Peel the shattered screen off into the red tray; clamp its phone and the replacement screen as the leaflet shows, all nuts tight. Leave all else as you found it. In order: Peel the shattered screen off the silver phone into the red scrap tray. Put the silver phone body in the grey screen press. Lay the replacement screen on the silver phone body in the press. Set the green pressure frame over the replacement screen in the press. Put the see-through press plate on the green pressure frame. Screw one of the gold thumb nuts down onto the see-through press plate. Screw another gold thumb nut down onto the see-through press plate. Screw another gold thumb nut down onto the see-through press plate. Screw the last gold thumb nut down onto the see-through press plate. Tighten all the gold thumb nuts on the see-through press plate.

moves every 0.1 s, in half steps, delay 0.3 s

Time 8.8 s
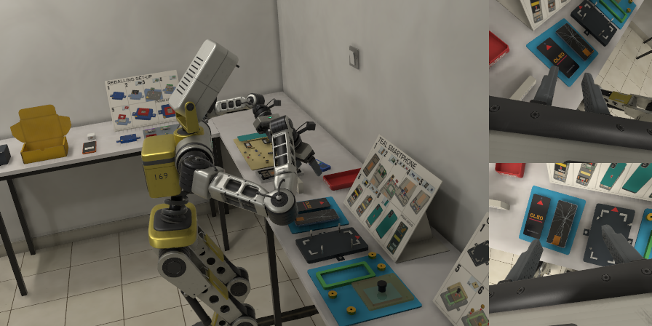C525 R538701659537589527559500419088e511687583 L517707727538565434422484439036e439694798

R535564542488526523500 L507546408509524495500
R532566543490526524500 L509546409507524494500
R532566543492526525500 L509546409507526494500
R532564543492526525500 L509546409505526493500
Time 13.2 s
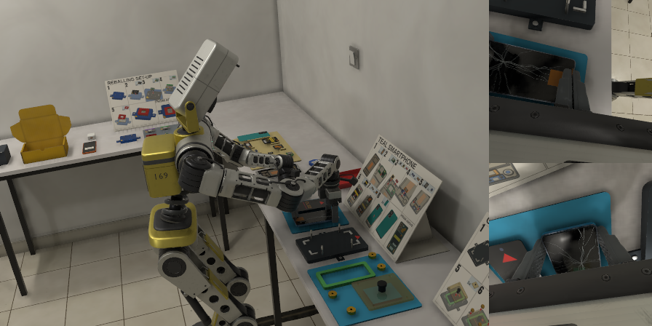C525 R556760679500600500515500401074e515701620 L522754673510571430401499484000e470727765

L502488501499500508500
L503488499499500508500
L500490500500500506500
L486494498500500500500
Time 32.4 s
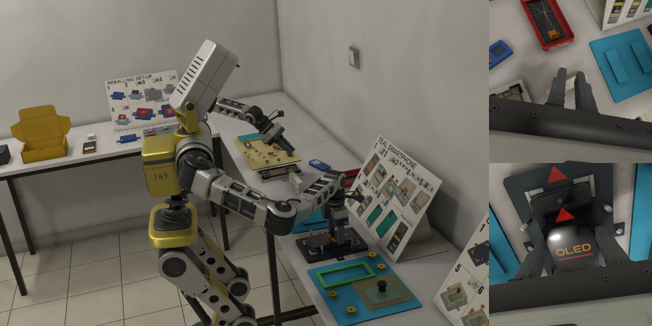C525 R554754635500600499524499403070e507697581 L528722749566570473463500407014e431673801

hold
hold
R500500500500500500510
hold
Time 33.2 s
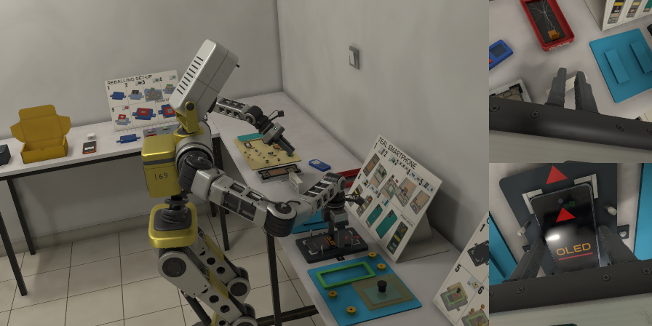C525 R554757636500600500523500403080e507698581 L528722749566570473463500407014e431673801

R500476500500500500511
R500450494501500498500
R500436468504500484500
R499442437507500473500
R503462413509502461500
R504486400512502455500
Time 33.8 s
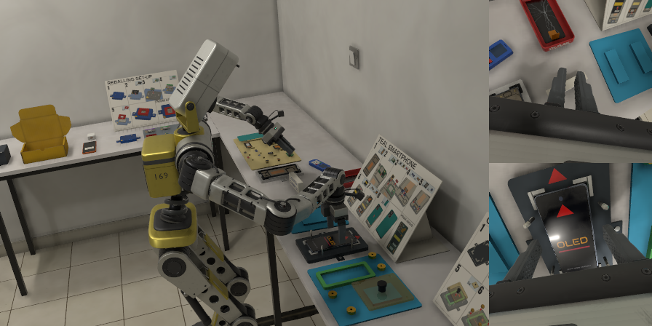C525 R554748633505600501524500403091e505694576 L528722750566570473463500407014e431673801

R501496395512500453500
R501498397511500452500
R502500410508500458500
R501506429507500466500
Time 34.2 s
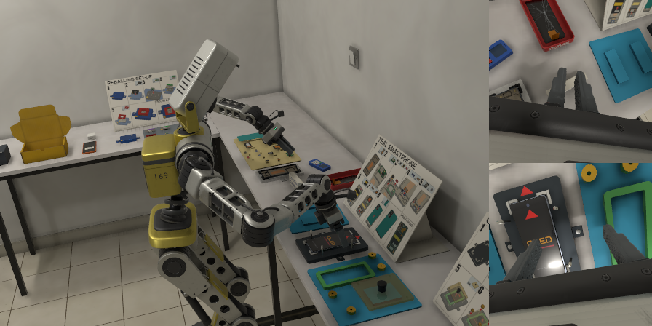C525 R554743612537593509523501403091e485690555 L528722749566570473462500407014e431673801

R499516454506500479500
R498522478504500491500
R501516492501500496500
hold
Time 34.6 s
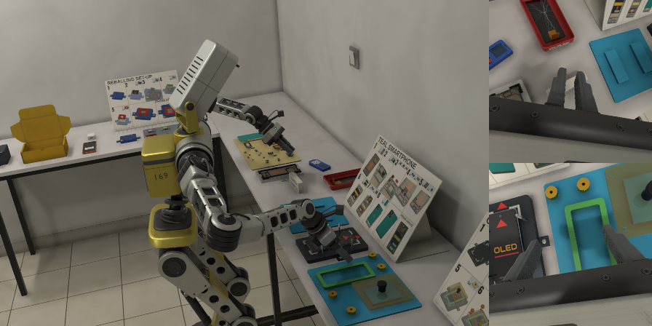C525 R554744596559580514523500403091e467683545 L528722749566570473463500407014e431673801

R501502498
hold
hold
hold
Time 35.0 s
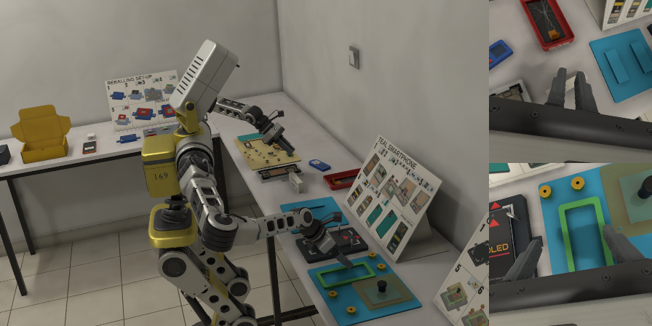C525 R554747595560579514523500403091e466683545 L528722749566570473463500407014e431673801

R503512488
R505526478
R505538476
R505540483
R504536491
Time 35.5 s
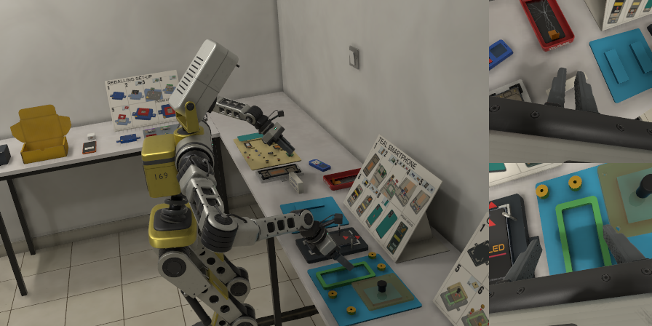C525 R555749593560579514523500403091e466683545 L528722749566570473463500407014e431673801

R501530496498502499500
R500522500
R498518499
hold
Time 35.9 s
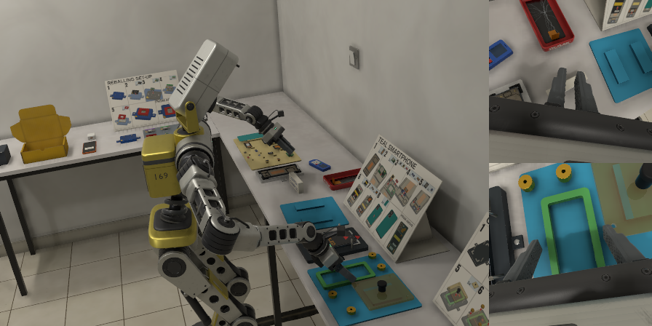C525 R556757591560579514523500403091e467686546 L528722749566570473463500407014e431673801

hold
R498514499503498503500
R497518497504498506500
R497520497
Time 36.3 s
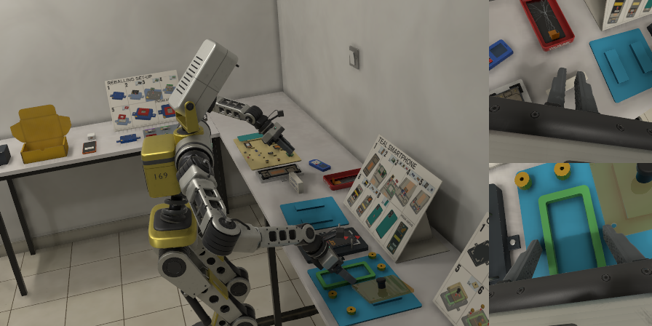C525 R556758591561578513522498403091e468686546 L528722750566570473463500407014e431673801

R497522497506500507500
hold
hold
R497526497
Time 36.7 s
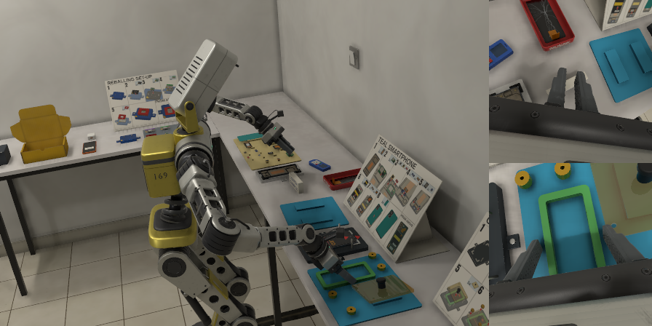C525 R555758590561578513523499403090e467686546 L528722750566570473463500407014e431673801

R497528497
R497530497
R497532497507502509500
hold
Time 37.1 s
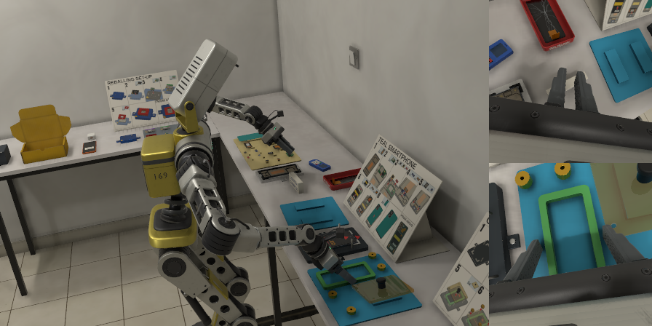C525 R555758590561578513523498403090e467686546 L528722750566570473463500407014e431673801

hold
R495534496
R495538496511500511500
R495540496
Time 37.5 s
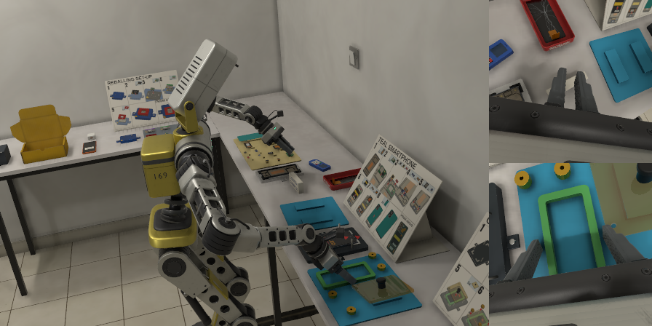C525 R556758590561578513523498403090e468686546 L527722750566570473463500407014e431673801

hold
R495542496
hold
hold
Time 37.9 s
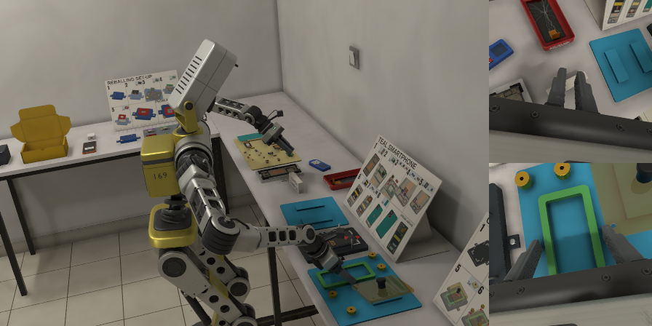C525 R556758590561578513523499403089e468686546 L527722750566570473463500407014e431673801

R493544495511502511500
R493548495512502513500
R493550495
hold
hold
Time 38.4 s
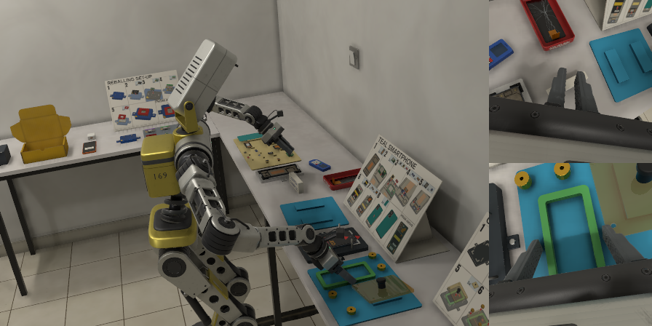C525 R556758590561578513523499403089e468686546 L527722750566570473463500407014e431673801

R491554496514500514500
R491558496
R491560496513500516500
R491562496
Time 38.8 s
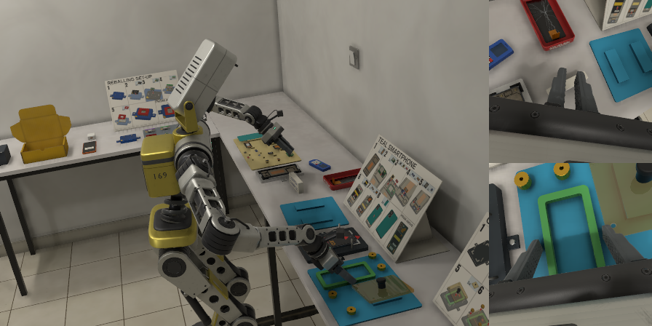C525 R556758590561578513523499403089e468686546 L527722750566570473463500407014e431673801

hold
hold
R489564496
R489568496514500519500
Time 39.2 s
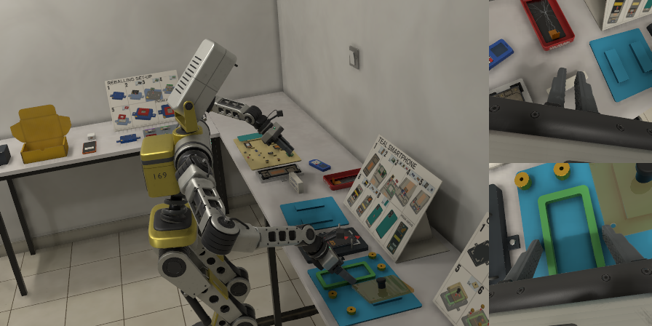C525 R556758590561578513523499403089e468686546 L527722750566570473463500407014e431673801

R489570496
hold
R488570497516498519500
hold
